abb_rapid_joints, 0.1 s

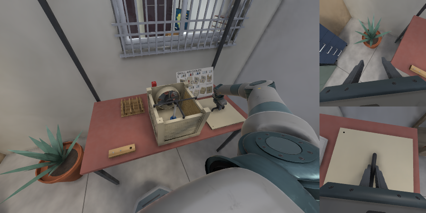R joints 64 67 -105 50 -101 53 99, 469 -856 42, -8 -40 -91, -98 22 0, 16. L joints 106 89 -98 137 -108 88 72, 460 484 374, 38 18 -91, 42 -91 0, 69. Torso joints 769. Base. Camera 123 -38 777, 61 -33 -72, -47 -88 0
T_ROB_R: MoveAbsJ [63.6,66.8,-105.1,50.0,-100.5,53.2,99.0], vmax, fine, tool0;
T_ROB_R: g_MoveTo 15.7;
T_ROB_L: MoveAbsJ [106.3,88.7,-98.1,136.6,-107.6,87.7,72.3], vmax, fine, tool0;
T_ROB_L: g_MoveTo 69.0;
Set_torso [768.9];
Set_base [0.0,0.0,0.0];

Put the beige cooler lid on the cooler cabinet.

T_ROB_R: MoveAbsJ [65.7,68.6,-105.1,53.2,-102.1,55.2,100.1], vmax, fine, tool0;
T_ROB_R: g_MoveTo 0.0;
T_ROB_L: MoveAbsJ [106.3,88.8,-98.1,136.6,-107.6,87.6,72.2], vmax, fine, tool0;
Set_base [0.1,0.0,0.0];
